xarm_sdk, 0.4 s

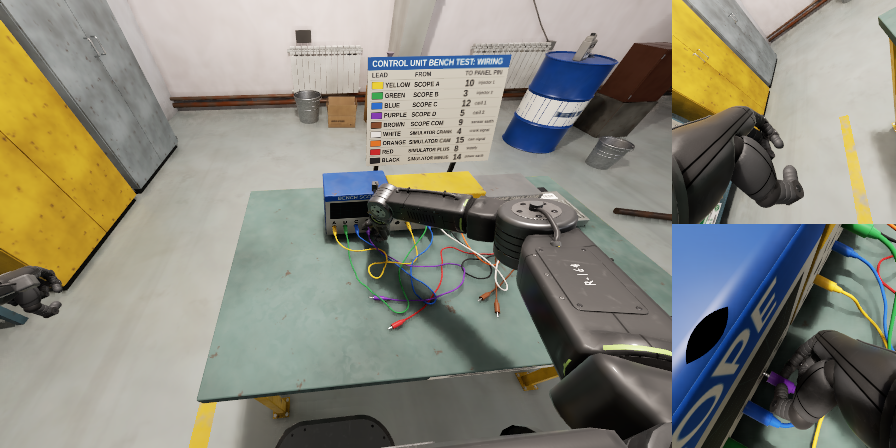R 637 -153 33, 34 54 -77, 1 -82 -57, 1, tips 13 29 91, 15 47 93, 5 38 53, -8 37 47, -18 35 43. L 379 489 188, 3 -4 -100, -87 -50 0, 14, tips 14 -21 91, 14 -58 91, 5 -36 62, -9 -34 56, -18 -33 50. Base. Head -5 46. Camera 131 -6 603, 69 -6 -72, -9 -100 0
right.set_servo_cartesian([636.9, -153.3, 33.3, -143.3, -16.5, -11.0])
right.set_gripper_position(9)
right.move_thumb(13.3, 29.1, 90.8)
right.move_index(15.2, 47.1, 93.3)
right.move_middle(5.5, 38.0, 52.8)
right.move_ring(-8.3, 36.8, 46.7)
right.move_little(-18.2, 35.5, 42.7)
left.set_servo_cartesian([378.6, 489.5, 187.8, -179.7, -3.0, -60.1])
left.set_gripper_position(143)
left.move_thumb(14.2, -21.2, 90.5)
left.move_index(14.1, -58.2, 91.1)
left.move_middle(5.1, -36.5, 62.1)
left.move_ring(-8.6, -33.5, 55.7)
left.move_little(-18.1, -33.0, 50.1)
base.move(0.0, 0.0, 0.0)
head.move(-5.0, 46.1)

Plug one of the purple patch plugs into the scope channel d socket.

right.set_servo_cartesian([645.8, -149.9, 33.6, -143.3, -16.6, -10.9])
right.set_gripper_position(3)
right.move_thumb(18.4, 52.9, 73.9)
right.move_index(21.4, 22.9, 72.3)
right.move_middle(5.5, 38.0, 52.9)
right.move_ring(-8.3, 37.0, 46.6)
right.move_little(-18.6, 35.4, 43.0)
left.set_servo_cartesian([379.3, 489.7, 187.4, -179.8, -2.9, -60.1])
left.move_thumb(14.3, -21.3, 90.5)
left.move_middle(5.2, -36.5, 62.2)
left.move_ring(-8.7, -33.4, 55.6)
left.move_little(-17.7, -33.1, 49.9)
base.move(0.0, 0.1, 0.0)
head.move(-4.9, 46.1)
